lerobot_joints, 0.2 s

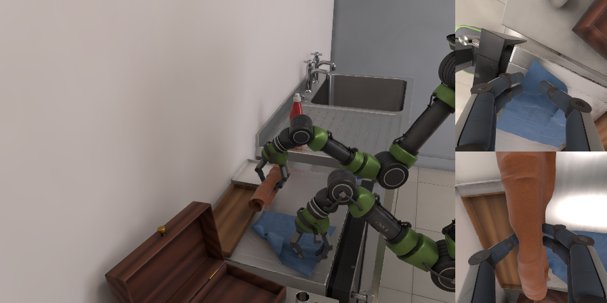R joints -19 26 100 -18 -82 -159, 649 -65 96, 13 0 -99, -99 11 -13, 28, tips 0 -22 145, 12 23 146, -12 22 146. L joints -1 1 130 -8 -92 -170, 479 226 58, -1 -1 -100, 98 20 -1, 23, tips 0 20 145, 12 -19 146, -12 -19 146. Torso joints 599. Base. Camera 413 1146 856, 27 -85 -46, -96 -28 -5
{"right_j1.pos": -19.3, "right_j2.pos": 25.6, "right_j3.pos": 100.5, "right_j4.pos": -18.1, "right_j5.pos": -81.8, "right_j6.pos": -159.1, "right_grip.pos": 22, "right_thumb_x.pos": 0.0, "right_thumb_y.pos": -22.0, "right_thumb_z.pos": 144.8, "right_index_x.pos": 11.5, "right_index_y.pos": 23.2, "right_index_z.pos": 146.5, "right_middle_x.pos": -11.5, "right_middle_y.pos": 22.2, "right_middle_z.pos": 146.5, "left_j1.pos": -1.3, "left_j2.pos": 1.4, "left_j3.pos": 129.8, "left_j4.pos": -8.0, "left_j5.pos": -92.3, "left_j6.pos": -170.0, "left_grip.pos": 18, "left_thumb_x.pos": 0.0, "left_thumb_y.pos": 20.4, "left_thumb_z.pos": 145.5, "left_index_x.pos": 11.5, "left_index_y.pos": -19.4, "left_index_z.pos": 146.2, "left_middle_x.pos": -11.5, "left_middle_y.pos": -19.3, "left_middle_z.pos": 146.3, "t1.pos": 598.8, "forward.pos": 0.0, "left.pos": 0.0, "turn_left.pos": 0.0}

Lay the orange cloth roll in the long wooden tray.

{"right_j1.pos": -24.6, "right_j2.pos": 30.2, "right_j3.pos": 89.6, "right_j4.pos": -25.3, "right_j5.pos": -69.5, "right_j6.pos": -152.3, "right_grip.pos": 10, "right_thumb_x.pos": 0.0, "right_thumb_y.pos": -6.4, "right_thumb_z.pos": 138.7, "right_index_x.pos": 11.5, "right_index_y.pos": 9.6, "right_index_z.pos": 141.9, "right_middle_x.pos": -11.5, "right_middle_y.pos": 8.6, "right_middle_z.pos": 142.2, "left_j1.pos": -1.3, "left_j2.pos": 1.4, "left_j3.pos": 129.8, "left_j4.pos": -8.0, "left_j5.pos": -92.3, "left_j6.pos": -170.0, "left_grip.pos": 18, "left_thumb_x.pos": 0.0, "left_thumb_y.pos": 20.8, "left_thumb_z.pos": 145.7, "left_index_x.pos": 11.5, "left_index_y.pos": -20.4, "left_index_z.pos": 146.1, "left_middle_x.pos": -11.5, "left_middle_y.pos": -19.7, "left_middle_z.pos": 146.4, "t1.pos": 598.9, "forward.pos": 0.0, "left.pos": 0.0, "turn_left.pos": 0.0}
